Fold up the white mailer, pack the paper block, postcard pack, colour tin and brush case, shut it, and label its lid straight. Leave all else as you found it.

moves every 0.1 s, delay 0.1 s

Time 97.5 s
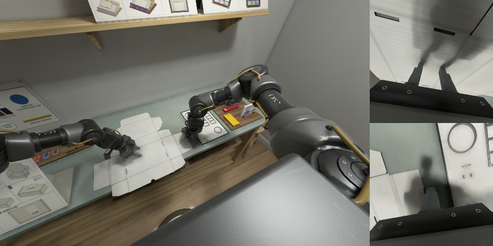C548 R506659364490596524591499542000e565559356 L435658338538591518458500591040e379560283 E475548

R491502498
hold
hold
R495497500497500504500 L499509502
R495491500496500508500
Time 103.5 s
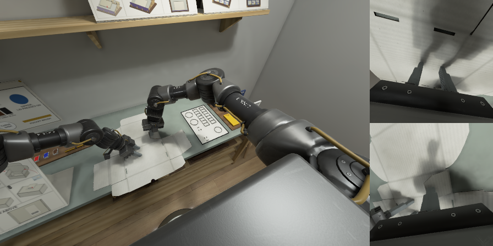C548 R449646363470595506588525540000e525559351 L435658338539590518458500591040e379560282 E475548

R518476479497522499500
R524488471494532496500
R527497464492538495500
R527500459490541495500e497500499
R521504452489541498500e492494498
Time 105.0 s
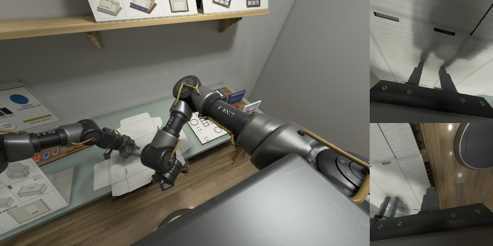C548 R469654299468593520540532414000e505562341 L435658338539590518458500591040e379560282 E475548

R497528504504500501500
R495516510
R494507512e516512508
R495501509e514507508
R498501505e508504506
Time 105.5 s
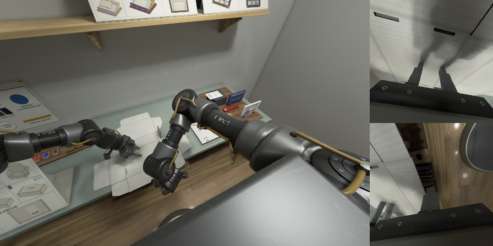C548 R467664301466591525539537416000e504572338 L435658338539590518458500591040e379560282 E475548

Re501499502
hold
hold
R498496504
R497491506
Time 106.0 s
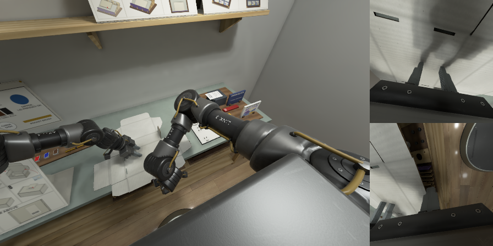C548 R467664301466591524540537416000e506573339 L435658338539590518458500591040e379560282 E475548

R497486507
R496484508500500501500
R495482509
R494482511499500500500
R493481513498500499500
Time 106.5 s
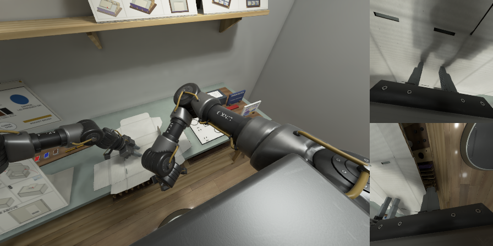C548 R467656302466591524540537416000e505568340 L435658338539590518458499591040e379560282 E475548

R492482515497500499500
R490484517497500499500
R488486518496500499500
R484489518495500498500
R480492517492500497500
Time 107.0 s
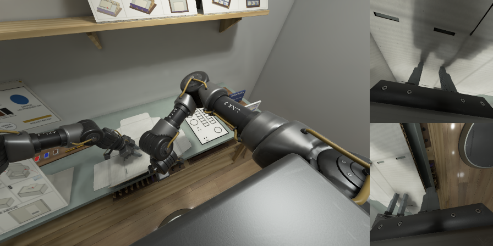C548 R463648308469593518541531414000e511560345 L435658338538590518458499591040e379561282 E475548

R480496518488500497500e521495511
R483499520485499499500e529500513
R486502522484499503500
R488504522483499505500
R490506521484499507500
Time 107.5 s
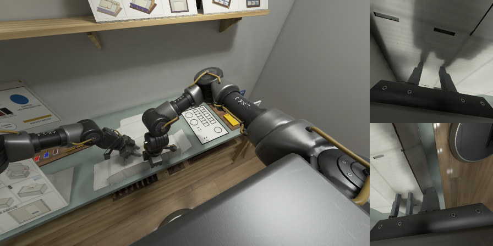C548 R456647317470595497542511410000e523558350 L435658338539590518458499591040e379560282 E475548

R491508520486499508500
R492510518491500506500
R493510516
R495507511
R497504507
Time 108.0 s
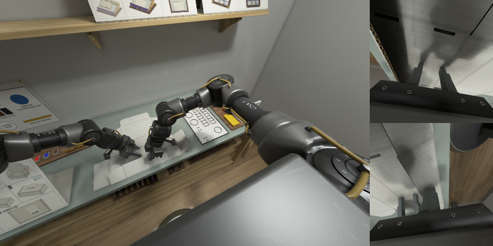C548 R453650323462591481543499410000e535566353 L434658338538590519458499591040e379560282 E475548

R500496500504501498500
R503487493507501496500
R506482487509500495500
R507481483509500495500
R508479484502500495500
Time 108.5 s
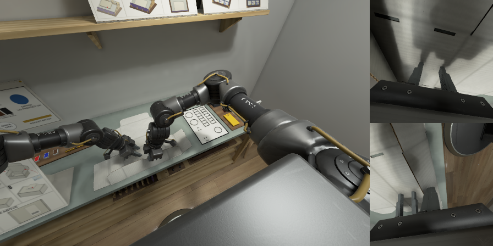C548 R455645319467594489543505410000e531561353 L435658338539590519458499591040e379560282 E475548

R509477487497498495500e494476500
R516484493500486496500
R525495496508473497500
R529502498513465498500
R529503499514463498500
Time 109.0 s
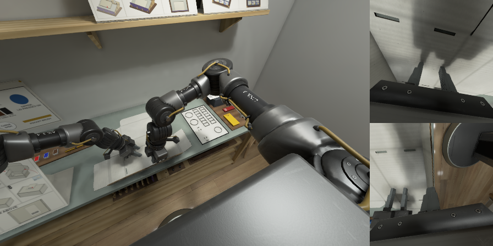C548 R464638314475596490563508422000e529552353 L435658338539590518458500591040e379560282 E475548

R529503500514463498500
R528502500514463498500
R529503500514463498500e501490500
R528503500514463499500e498490499
R528503500514464499500e500494500
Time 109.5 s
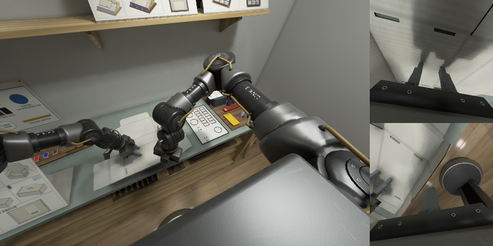C548 R478638313481598501596519478000e530546353 L435657338539590518458499591040e379560282 E475548

R527502500514464499500e499497500
R525506501513467498500
R520511503511471499500
R511522507508480499500
R503532511504489499500
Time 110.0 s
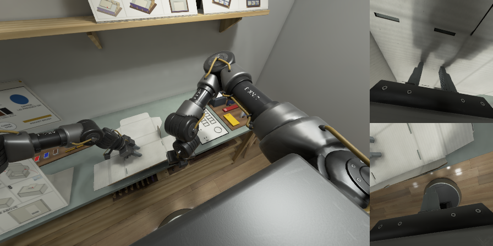C548 R490642313479597512592515536000e531547353 L435658338539590518458500591040e379560282 E475548

R496540514
R494540514
R496528510
hold
hold
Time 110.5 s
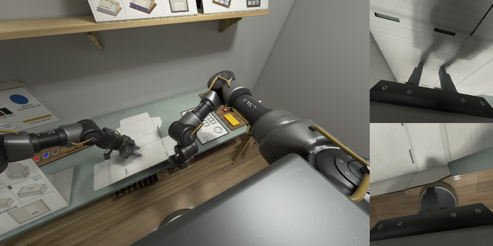C548 R489658318479597513590513542000e537563354 L435658338539590518458500591040e379560282 E475548

hold
hold
R499501502
hold
R498501502
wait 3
R503497514
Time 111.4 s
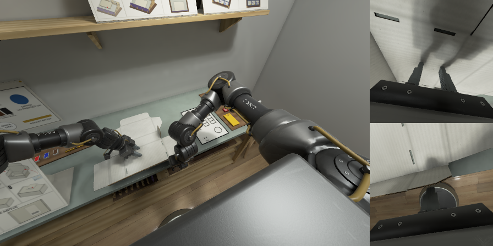C548 R489658318479597513590514542000e538564354 L435658338539590518458500591040e379560282 E475548

R506494526499500501500
R503491534497500502500e538486507
R496490532496499502500
R486490529496499503500
R478490525495499503500
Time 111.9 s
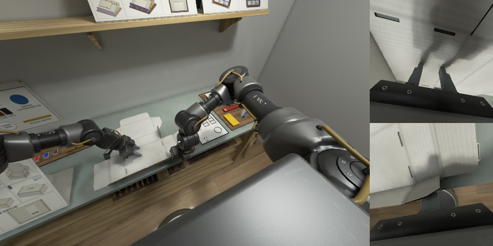C548 R490654328477597510589516542000e549559356 L434658338538590518458499591040e379560282 E475548

R471491518495500503500
R468493510495500502500
R466496500494499500500
R467499492493498498500
R470502483492498496500
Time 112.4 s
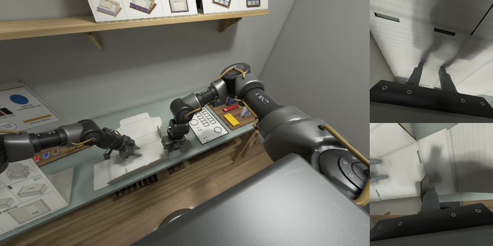C548 R477650335474597501588523541000e546557356 L435658338538590518458499591040e379560282 E475548

R476505477492498494500
R483507475493498495500e470504493
R491508478494498496500e478504494
R497506487496499497500
R500502498499500499500
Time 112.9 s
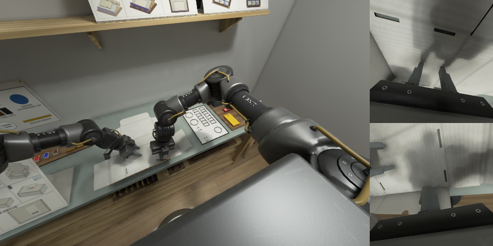C548 R467652325482598489588521542000e532558353 L435658338539590519458500591040e379560282 E475548

R504496514503501502500
R508489526506502505500
R514480525507502506500
R517473515506502505540
R515465502503503503540
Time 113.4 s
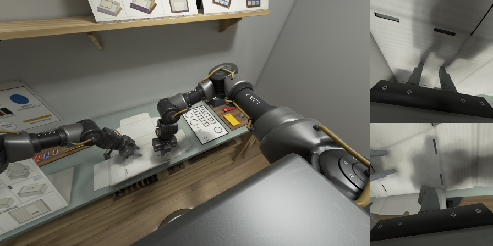C548 R470648330478597495588523541000e538555355 L435658338539590518458500591040e379560282 E475548

R509462494501506501540
R500473490497517499540
R492488490493528498540e485490497
R488500491490536498540
R486503492490539498528
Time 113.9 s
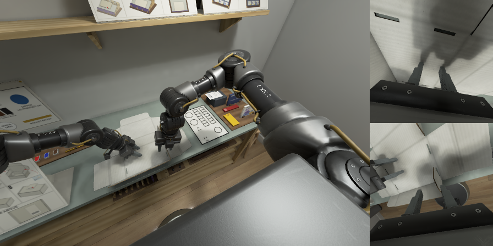C548 R474634328475597499595524521052e541546355 L435658338539590518458499591040e379560282 E475548

R486504491489541498500
R485504491489541498500
R485504491490542498500
R486504491490541498500e480505494
R485504491490541498500
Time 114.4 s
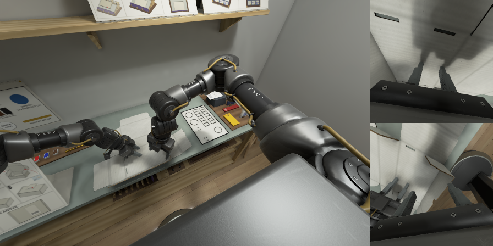C548 R467635323477597499586519452080e532549354 L435658338539590518458500591040e379560282 E475548

R486506492490538498500
R489515493492530498500
R493525496495521499460
R496535499497511500460
R498540501499504500460
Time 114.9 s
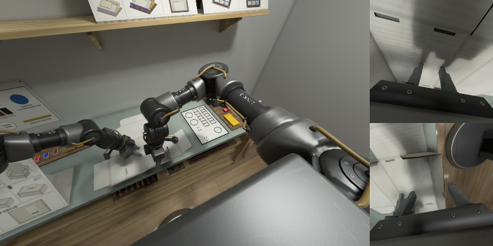C548 R461641318479598497546508411080e525556351 L435658338539590518458500591040e379560282 E475548

R500539502
R500533501500500500460
R500520501500500500460
R499510502500500500464
hold
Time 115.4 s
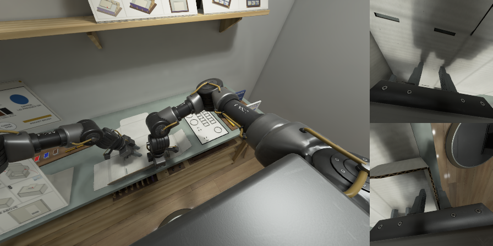C548 R461657318479598497542507410022e525569349 L435658338539590518458500591040e379560282 E475548

R499502502
R500507500
R500511499e499504499
R500512500
hold
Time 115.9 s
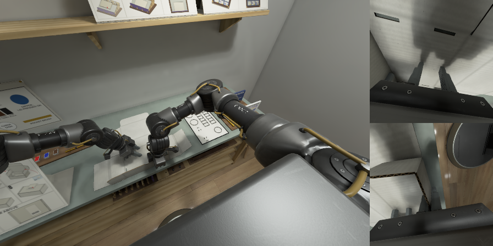C548 R461657319478598498543508410003e525568350 L434658338538590519458499591040e379561283 E475548

hold
L498491498499500500460
L496471496499501501500
L495455496501503502500e489463494
L495456490502508504500e490460494
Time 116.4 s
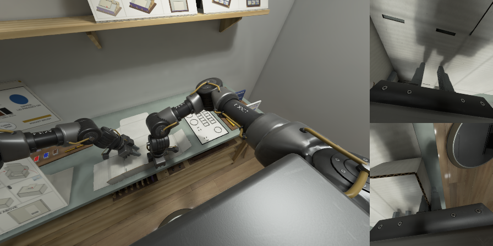C548 R461657318478598498543507410003e525568349 L434654337538591518458500591025e377557281 E475548

L495470480504517507500e492465493
L494484470506526510500e494470493
L493492463507532513500e495474493
L493495461508534514500e497476494
L493497460508535515500e495484493
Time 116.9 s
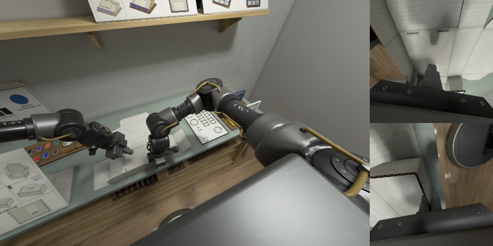C548 R461657318478598498543508410003e525568349 L432640325531594515490488599000e374541278 E475548

L493497460508536515500e496490494
L493497461508535515500
L493497461509536515500
L493496461509535515500e499493497
L494496462508535515500e496501497
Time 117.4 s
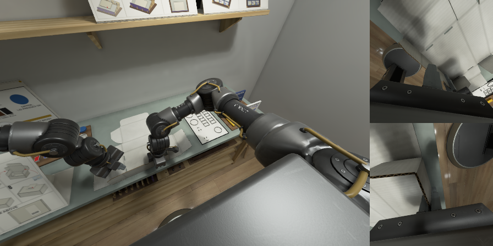C548 R461657318478598498543508410003e525568350 L428638305515598516552478583000e372534275 E475548

L494501466507532514500e499505501
L495507472506528511500e504509505
L496520482504519508500
L496532493502509504500
L497542500501503502500e492552497
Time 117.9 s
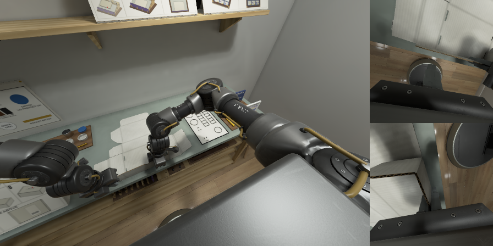C548 R461657319478598498543508410003e525568350 L426639289504597524589485544000e371537275 E475548

L495542504e488553490
L486529507500500499500e482534478
L476512513
L473499521500500497500
L477498525499500495500
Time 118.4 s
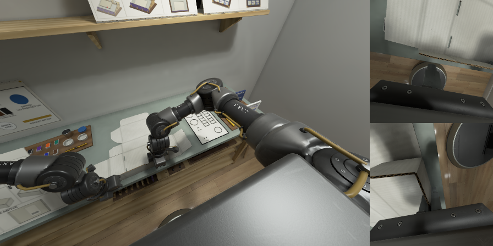C548 R461657318478598498543508410003e525568349 L421654291504597525590486542000e365555269 E475548

L485498530499500494500
L493498534499500494500
L503499535499501495500
L511499534499501495500
L521500528497501496500
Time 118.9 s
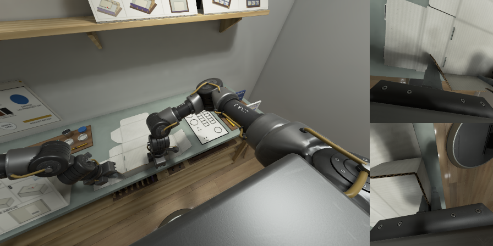C548 R461657319478598498543508410003e525568350 L415653305512597523589479541000e361554264 E475548

L527500521494501496500e523499528
L532502511492502497500e526497530
L533502504491502497500e526500527
L529502496491502497500
L523502492492501498500
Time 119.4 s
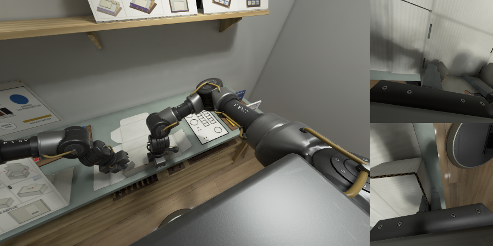C548 R461657318478598498543508410003e525568349 L429653313518597513589478541000e371554276 E475548

L512502494
L502501499
L488500506503500500500
L476497511507499501500
L470488509509498502500
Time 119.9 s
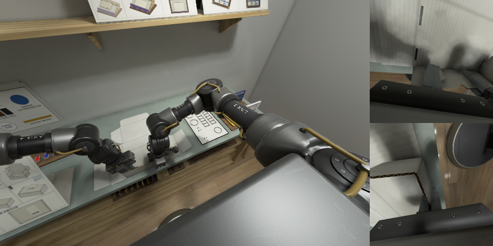C548 R461658318478598498543508410003e525568349 L434653311520598507589479541000e374555279 E475548

L473479503507498502500
L482467499505499501500
L487462498503499502500e491469488
L480469498502500504500e492470488
L466482497501499508500
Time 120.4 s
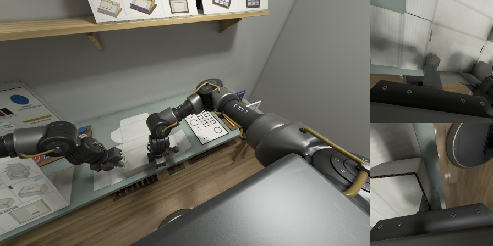C548 R461657319478598498543508410003e525568350 L423641312517597519588477541000e366545270 E475548

L452495496501499510500
L446503496502499512500
L443506497502499513500
L445508496501499513500
L450512494501499510500e489503483
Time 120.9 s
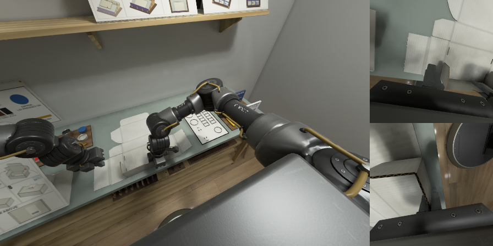C548 R461657318478598498543508410003e525568350 L401637310499597522590491542000e360539262 E475548

L454519491501500507500e487508480
L460527489e485516476
L466530488e484527475
L479522492e488524482
L491509498e494512492
